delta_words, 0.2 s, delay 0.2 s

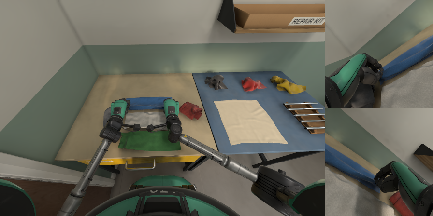R 24 487 393, -4 75 66, -2 -66 75, 0, tips 15 46 121, 23 53 125, 5 53 124, -12 49 122, -27 51 109. L -200 488 391, -2 75 66, 2 66 -75, 0, tips 17 -46 121, 24 -57 125, 4 -52 123, -12 -50 122, -28 -52 110. Base. Head 0 46. Camera 1303, 0 79 61, 100 0 0

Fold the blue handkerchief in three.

R down 2 near 3 tipaway 0t504521489i497485493m499494496r500500500l500500500 L down 2 near 3 tipaway 0t502480490i496516493m501503498 B500500500
